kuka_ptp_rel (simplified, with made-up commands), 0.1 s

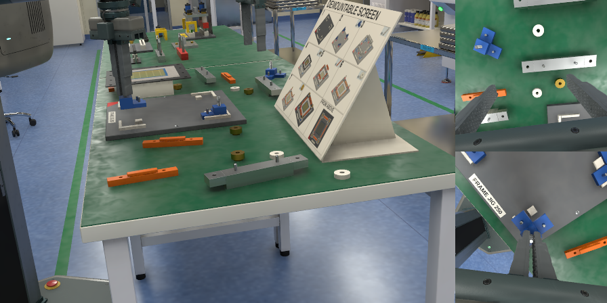R joints 91 -1 -93 129 -91 87 58, 309 79 103, -1 -1 -100, 95 -31 0, 6. L joints 93 77 -90 103 -89 92 -125, 518 532 129, 0 0 -100, 48 -87 0, 128. Torso joints 659. Base. Camera 896 -1095 385, -27 90 -33, 96 26 -7

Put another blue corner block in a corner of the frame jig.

R: PTP_REL {A1 -0.46, A2 -0.07, A3 -0.57, A4 -0.09, A5 -0.69, A6 -0.14, A7 0.02}
R: GRIP(0.0)
